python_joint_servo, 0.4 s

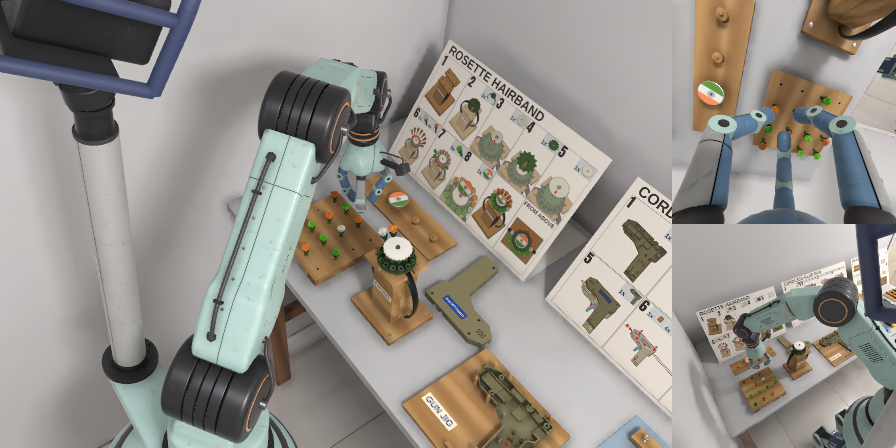R joints -35 35 87 -10 59 -128, 426 295 924, -6 -12 -99, -98 19 4, 26, tips 0 -21 146, 18 11 146, -18 11 146. Torso joints 261. Base. Camera -145 -451 1959, 36 53 -76, 83 -56 0
arm.servo_j([-0.620, 0.607, 1.510, -0.172, 1.029, -2.236])
arm.gripper.move(0.026)
arm.move_thumb(0.000, -0.021, 0.146)
arm.move_index(0.018, 0.011, 0.146)
arm.move_middle(-0.018, 0.011, 0.146)
torso.move(0.261)
base.move(0.000, 0.000, 0.000)

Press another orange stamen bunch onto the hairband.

arm.servo_j([-0.607, 0.651, 1.590, -0.124, 0.790, -2.285])
arm.move_index(0.019, 0.010, 0.146)
